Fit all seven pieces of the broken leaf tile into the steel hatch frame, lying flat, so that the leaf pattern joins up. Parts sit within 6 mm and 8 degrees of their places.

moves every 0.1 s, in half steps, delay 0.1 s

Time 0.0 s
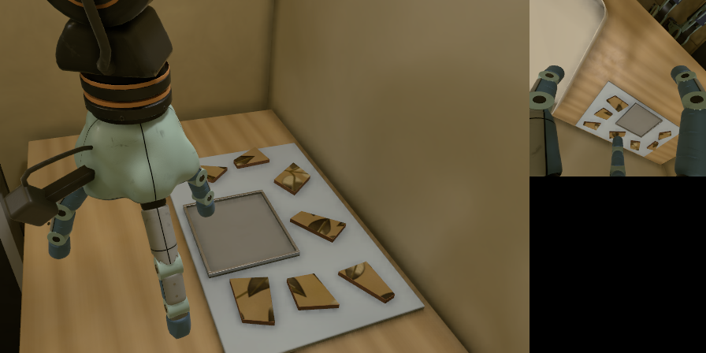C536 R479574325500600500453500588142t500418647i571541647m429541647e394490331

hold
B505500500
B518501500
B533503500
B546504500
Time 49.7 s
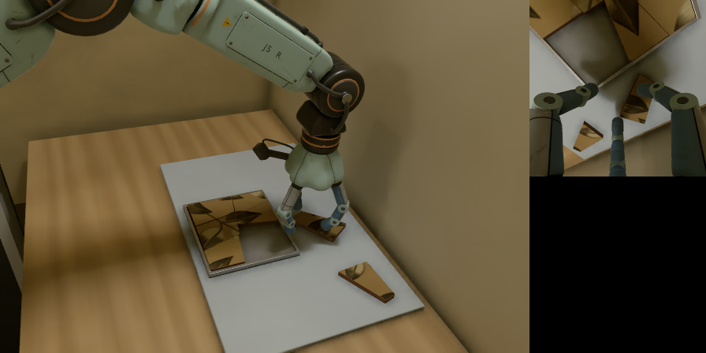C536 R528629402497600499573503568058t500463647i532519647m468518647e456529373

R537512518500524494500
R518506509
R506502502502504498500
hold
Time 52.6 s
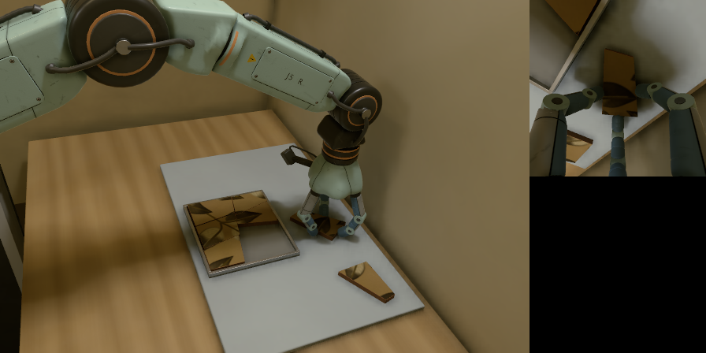C536 R537637407500600500585500552046t500471647i530517647m474515646e462541376

R500478498
R498466498500496500500
R494460496500492500500
R482462489498480498500
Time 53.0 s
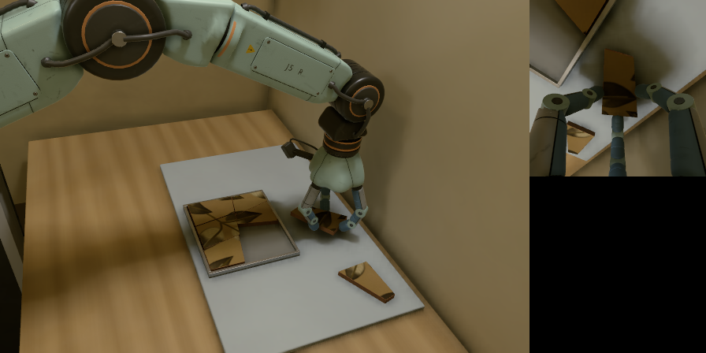C536 R536632406500600500584500554046t500471647i529517647m474515646e461539375

R471470483496466496500
R457482476496450496500
R449494472496440498500
R445504468494434498500
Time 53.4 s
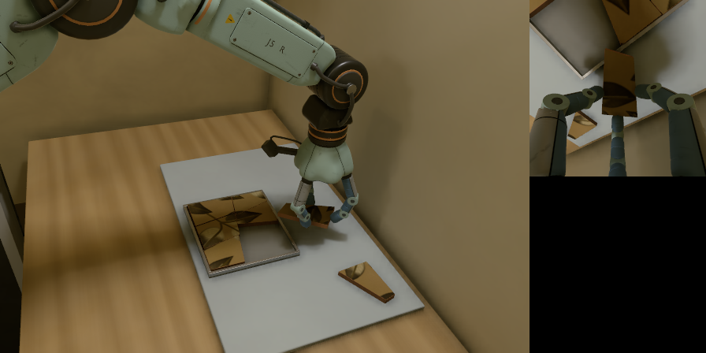C536 R529626402503600498565499576046t500471647i529517647m474515646e456527373

R443512466492432496500
R447516470492436498500
R455518474492444498500
R467514481494458500500i491493497
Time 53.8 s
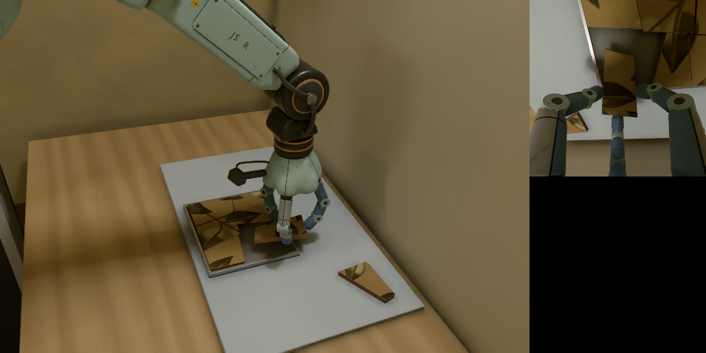C536 R518629395507600496522502598046t500471647i529517647m474515646e448517371

R477510487496474500500
R488504494498488500500
hold
R500500500
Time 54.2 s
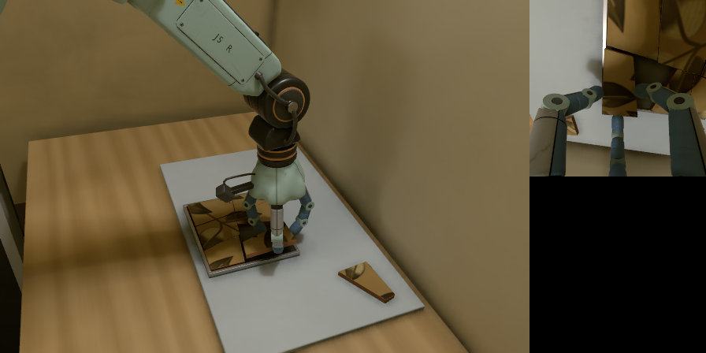C536 R514631393509599495504505600046t500471647i529516647m474515646e446513370

hold
hold
R500506500500500502500
R500512500
R502514500500500502500
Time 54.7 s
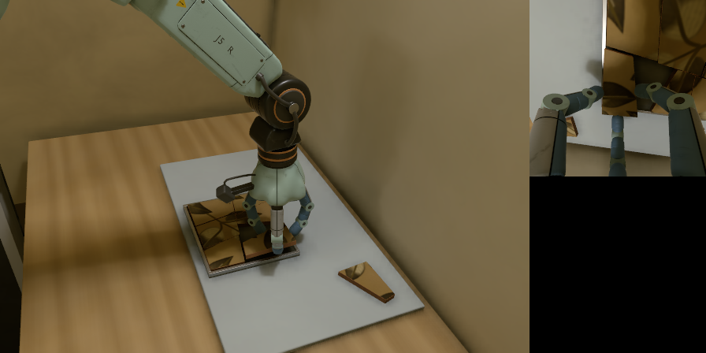C536 R514632393508600495505505600046t500471647i529516647m474515646e446514370

R502510500
R500506500
R500504500
hold
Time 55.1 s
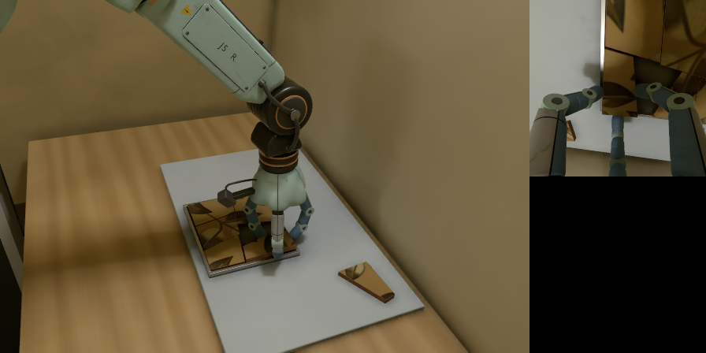C536 R514634393507600495505505600046t500471647i529516647m474515646e447515371

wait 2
Rt500504499i495497499m504498499
Rt500501500i499500500m501500500
Rt500498500i502501500m498501500
Rt500496500i504502500m496502500
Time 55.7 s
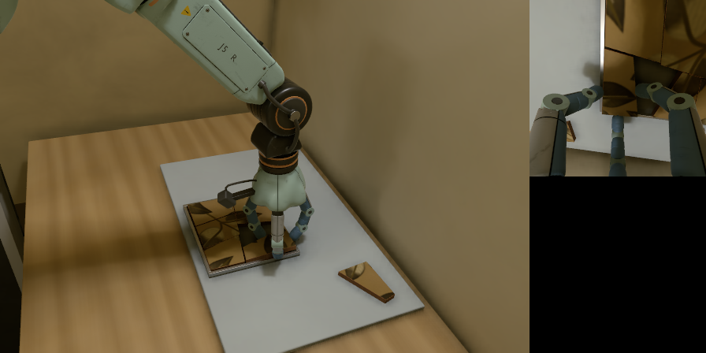C536 R514634393507600495505505600048t500470647i530517647m473516647e448515371

Rt500495500m496502500
Rt500495500i502501500
Ri499500500
hold
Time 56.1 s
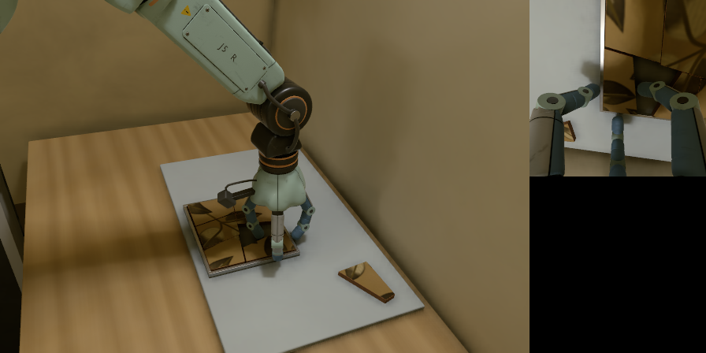C536 R514634393507600495505505600057t500464647i533519647m470518647e448515371

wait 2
R500492500t500501500i499499500
R500482500
R508474496502502500500
R518472493502506500500
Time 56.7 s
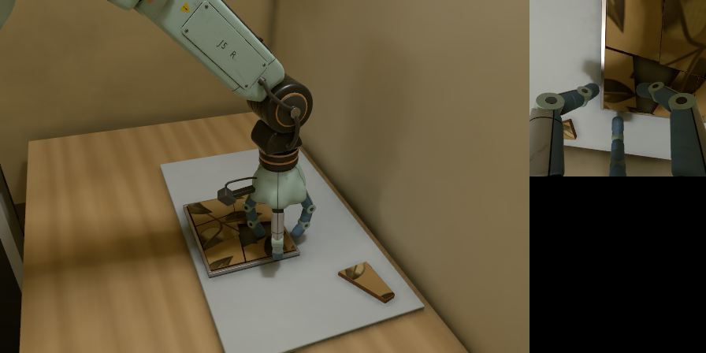C536 R514632393507600495505505600056t500464647i532518647m469518647e447514370

R537474483502512502500
R555480478502516504500
R569490471504520504500
R577498467504522502500
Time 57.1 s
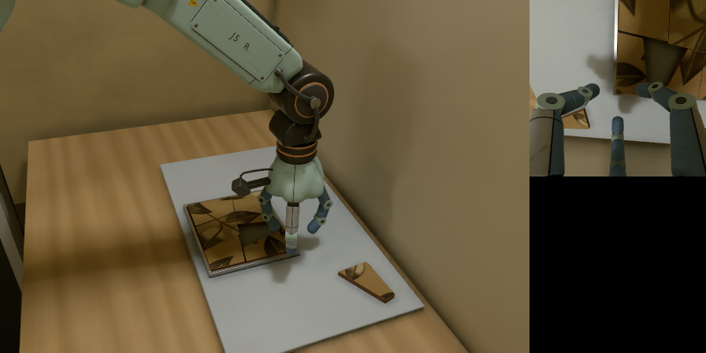C536 R521627390505600496513503599055t500464647i531518647m469518647e449516368

R579506465504524502500
R579514467504524504500
R573520471504522504500
R565520473504520502500
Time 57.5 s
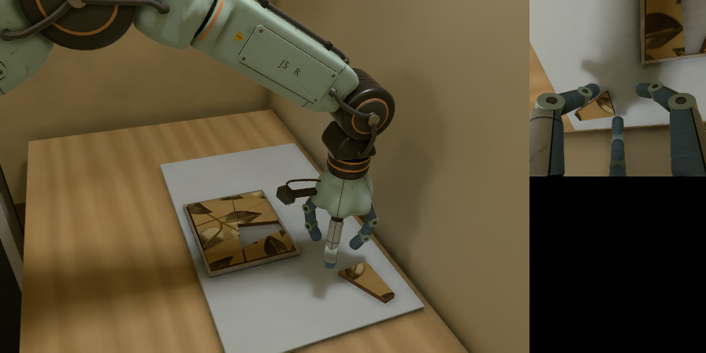C536 R538628383502600498530501596055t500464647i531518647m469518647e460529364

R547516480502514500500
R531510487500510500500
R514504495
R506502498
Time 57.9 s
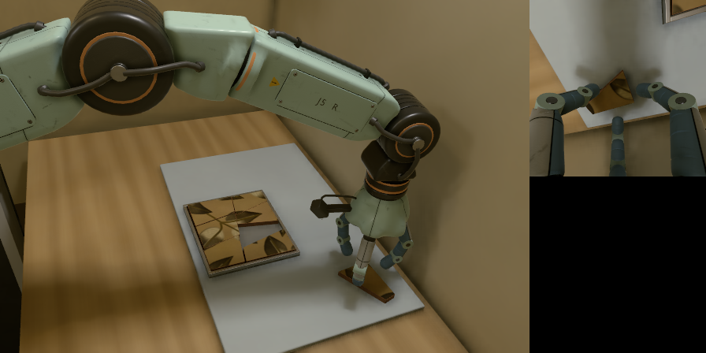C536 R549631378500600500540501591055t500464647i531518647m469518647e467543362

hold
R500500500
hold
R498508500
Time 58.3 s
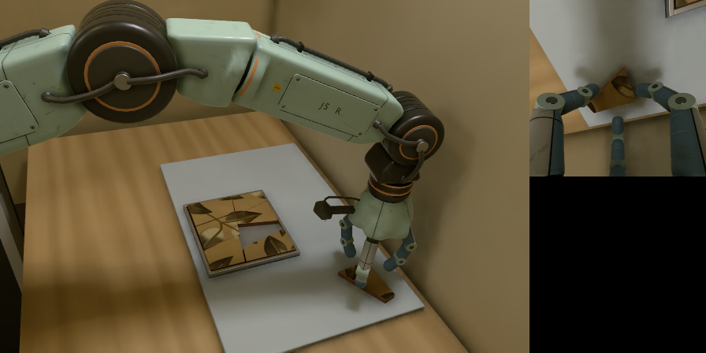C536 R549631378500600499541501591055t500464647i531518647m469518647e467544362

R498516500
R500520502
R500520502
R500516500
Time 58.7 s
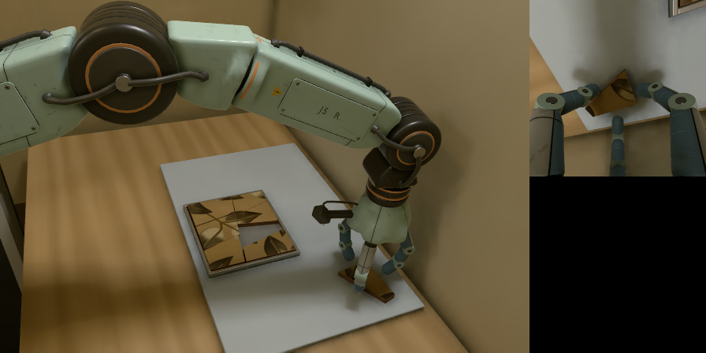C536 R549634378500600499541500591055t500464647i531518647m469518647e468545362

R500510500
R500506500
R500504500
hold
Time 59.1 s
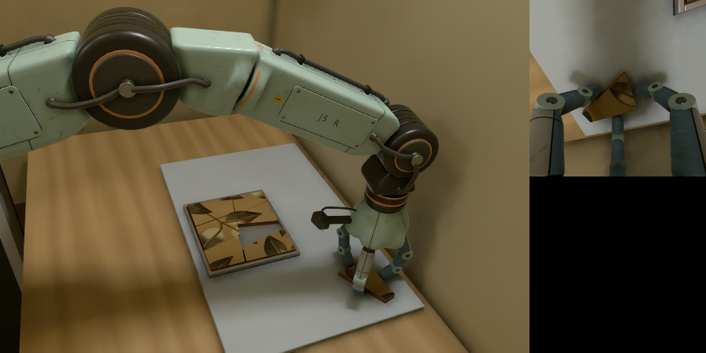C536 R549637378500600500541500591055t500464647i531517647m469518647e468546362

Ri500501500
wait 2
Rt500513500i489494500m510494500
hold
Rt500513500i489494500m511494500
Rt500503499i497498499m503498499
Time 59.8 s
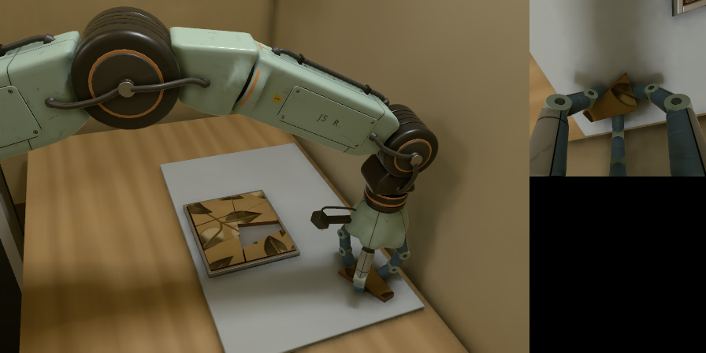C536 R549636378500600500541500591044t500472648i527515648m474516648e468546362

Rt500506497i495497497m507494497
Rt500509496i491495496m510492495
Rt500509496i491495496
Rm509492496
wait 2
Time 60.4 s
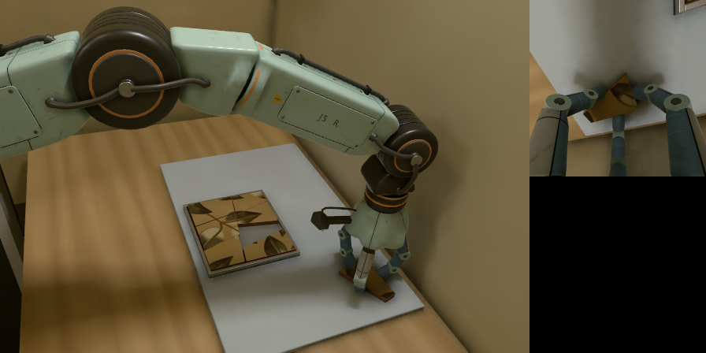C536 R549637378500600500541500591043t500472647i526515647m474516647e468546362

hold
R500492500
R500478500
R498464500500498500500
R490460504500494500500
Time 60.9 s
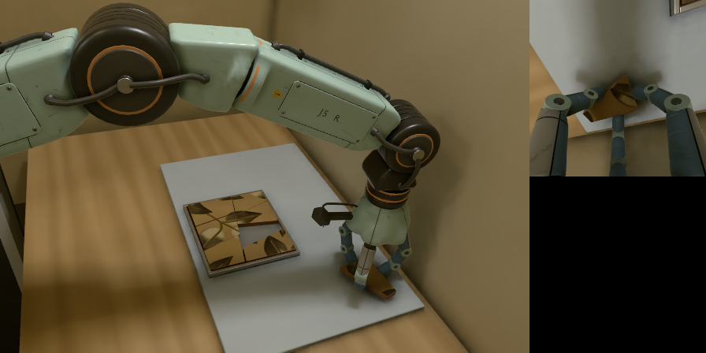C536 R549634378500600500541500591043t500472647i526515646m474516647e468545362

R472464511500480500500m508491496
R455470522500462500500
R435482531500446500500
R420492537500434500500i494496498
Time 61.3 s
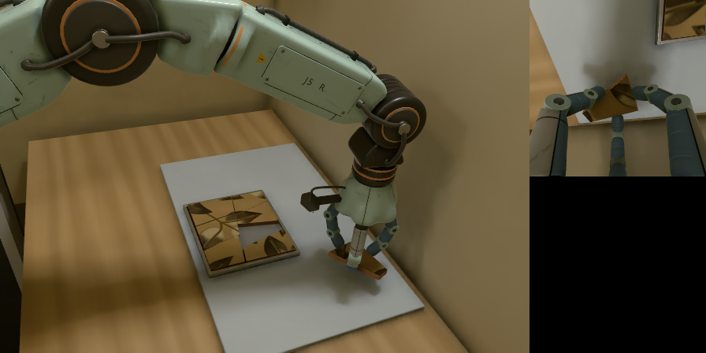C536 R542627382501600500521500598043t500472647i525515646m473515647e463535363

R414498539500430500500
R410502542500428502500
R408508542500424502500
R410516540500426500500
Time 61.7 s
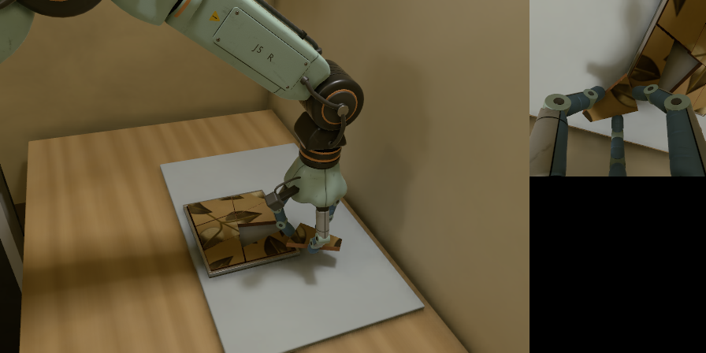C536 R523627390501600500468500595043t500472647i525515646m473515647e453520367

R418520539500432500500
R427522535498440502500
R447518524498456502500
R467512515500472500500
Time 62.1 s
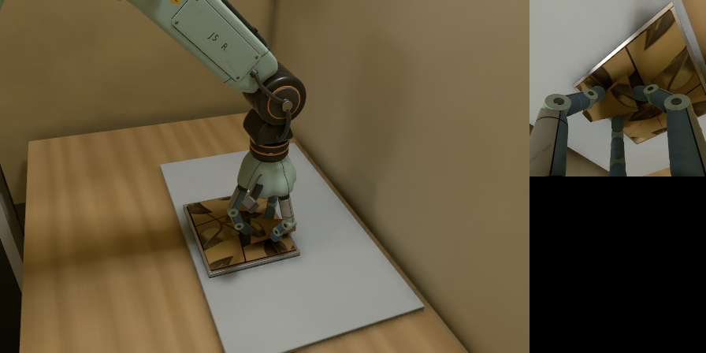C536 R506631398501600499428501569043t500472647i525515646m473515647e445513371

R484504507502486500500
hold
Ri495496498m510492496
hold
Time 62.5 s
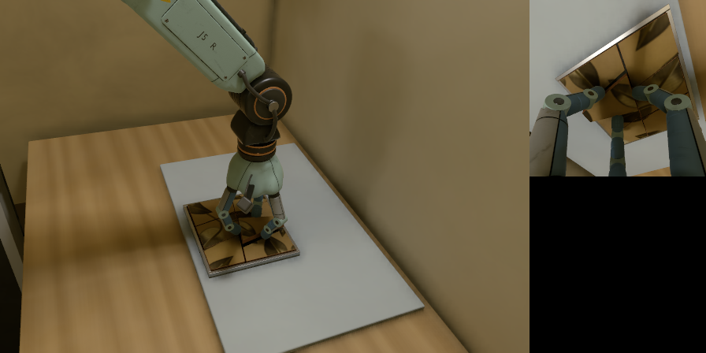C536 R503632400501600500422500562043t500472647i525515646m473515647e443511372

hold
R500502498500498500500
R500504498500496500500
R500504500500496500500
R500504500
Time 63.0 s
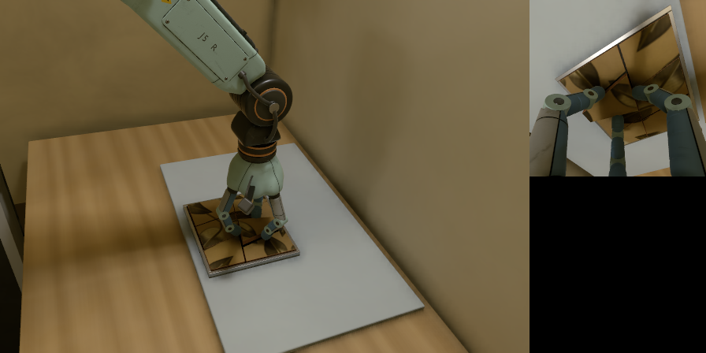C536 R503632399501600500421500561043t500472647i526515646m474515647e443512372

hold
Ri496496499
hold
hold
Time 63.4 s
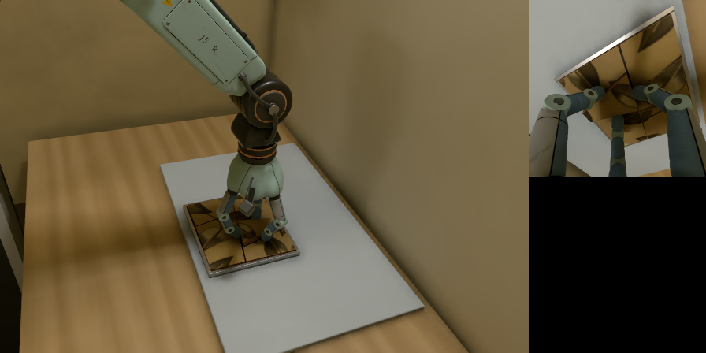C536 R503633399501600500420500560043t500472647i526515646m474515647e444512372

Rt500505498i497498499m505495498
Rt500499500i499500500m499500500
Rt500498500i501501500m498501500
Rt500496500i503502500m496502500
Rt500496500i504502500
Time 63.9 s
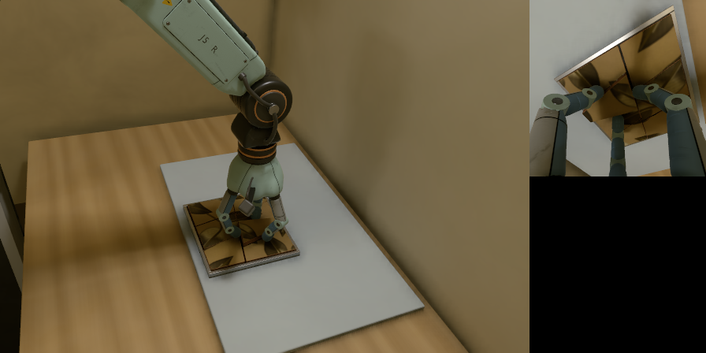C536 R503633399501600500420500561046t500470647i527516647m472517647e444512372

Rt500496500i502501500m499501500
hold
hold
Rm500499500
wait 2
R498500502
R496500506
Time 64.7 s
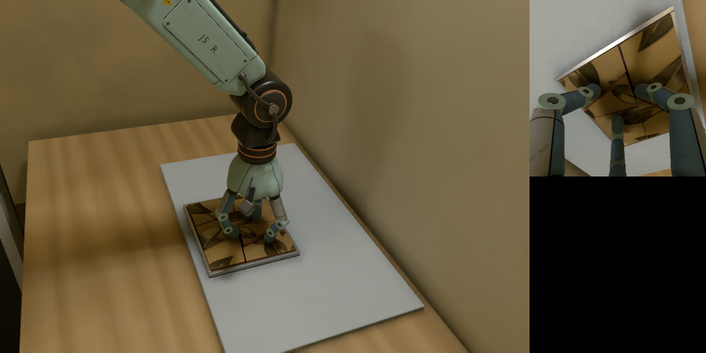C536 R503633399501600500420500561052t500466647i529517647m470517647e444512372

R496500506
R496500506
hold
R498500504
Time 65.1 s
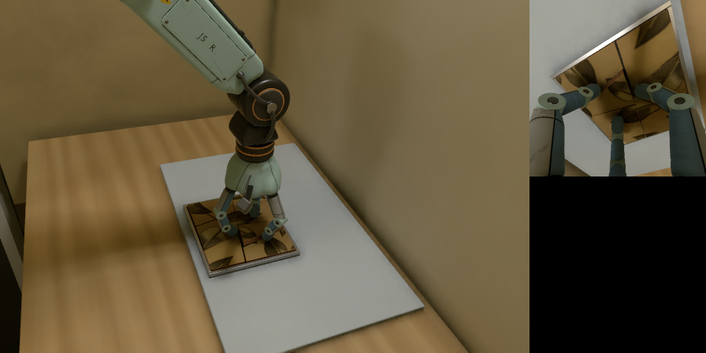C536 R502633401501600500420500561052t500466647i529517647m470517647e443512372

hold
hold
hold
R498484498t500489500i510506500m490506500
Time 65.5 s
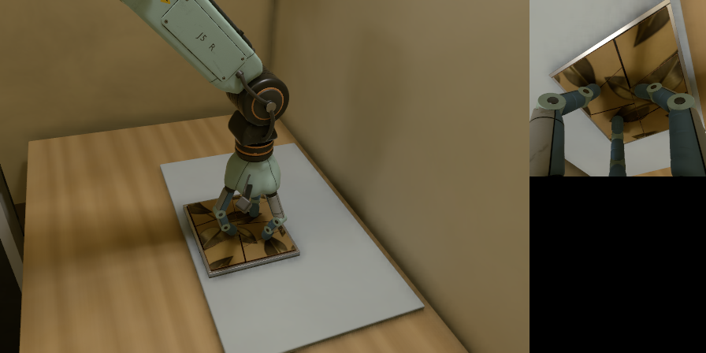C536 R502633401501600500420500561052t500466647i529517647m470517647e443512372

R494464496t500484500i514508500m486508500
R480446489
R461436482
R441428472
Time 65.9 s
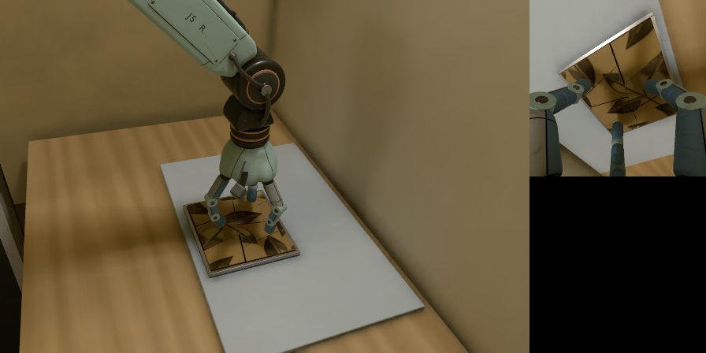C536 R499624399501600500420500561081t500451647i541524647m458524647e439507370

R427426465m499501500
R420430461
R418434459
R422444461
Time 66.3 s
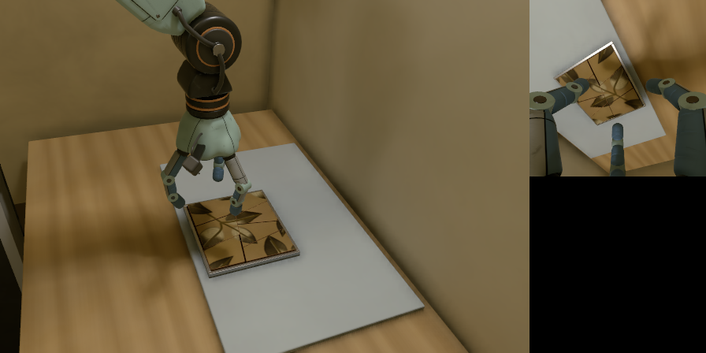C536 R483609392502600501420501561084t500450647i543525647m457525647e423494362

R427454465
R445468474
R463480482
R482490491
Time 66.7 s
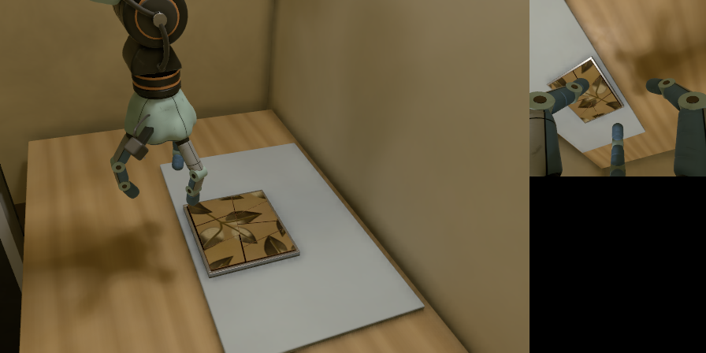C536 R470600385501600501420501561084t500450647i543525647m457525647e406486355

hold
R500500500
R500502500500500502500
hold
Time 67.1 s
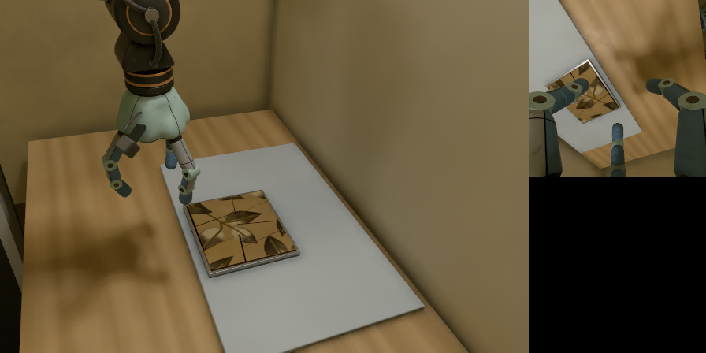C536 R468599384501600500420500561084t500450647i543525647m457525647e404485353

hold
hold
hold
hold
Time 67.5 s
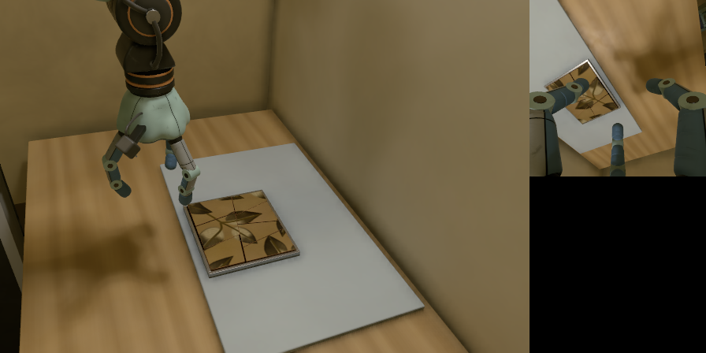C536 R468599384500600500420500561084t500450647i543525647m457525647e404485354

hold
hold
hold
hold
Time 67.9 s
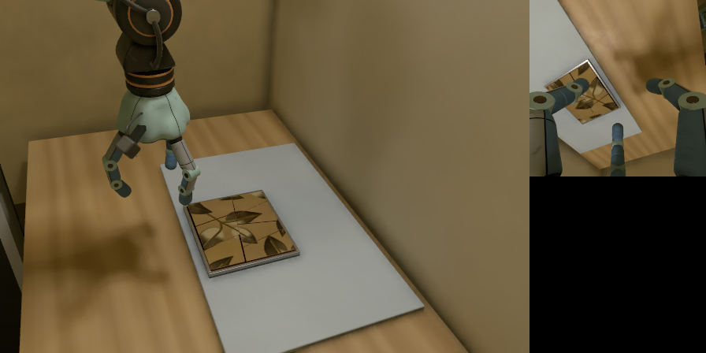C536 R468599384500600500420500561084t500450647i543525647m457525647e404485354

done
